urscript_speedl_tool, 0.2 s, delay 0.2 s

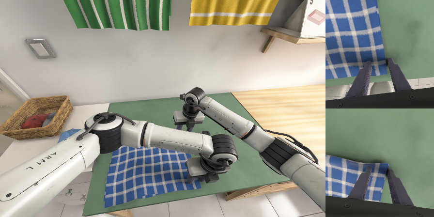R 106 548 351, -7 100 -1, 99 7 14, 41. L 135 547 141, -7 100 -1, 99 7 14, 41. Base. Head 0 45. Camera 1344, 0 71 71, 100 0 0

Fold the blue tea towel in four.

speedl(in_tool([0.002, -0.002, 0.014, 0.00, 0.00, 0.00]), a=5) # right
rq_move(173) # right
speedl(in_tool([-0.001, 0.000, 0.006, 0.00, 0.00, 0.00]), a=5) # left
rq_move(173) # left
set_base([0.000, 0.000, 0.00])
set_head([0.00, 0.00])
